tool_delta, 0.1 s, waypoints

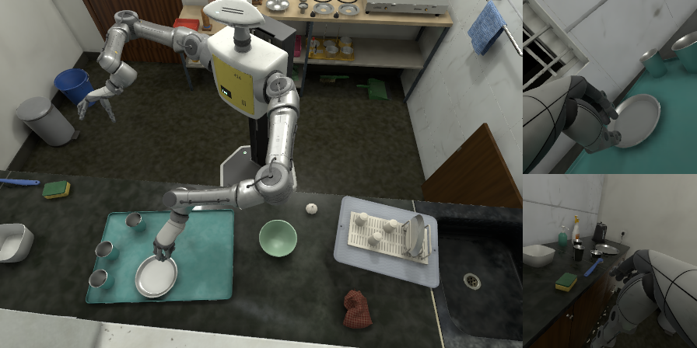R -715 914 835, -24 87 -44, -95 -29 -6, 104, tips 9 -10 133, 25 112 135, 6 113 135, -11 113 131. L -360 1043 290, -12 94 -33, 46 35 82, 19, tips 16 -33 134, 26 -68 135, 7 -68 135, -11 -43 71. Base. Camera 1137, -1 86 52, 100 1 0

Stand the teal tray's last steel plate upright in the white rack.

R499500500t500500500i500500500m500500500r500500500 L510515549497506504499t500500500i500501500m501500500r500500500 B500500499
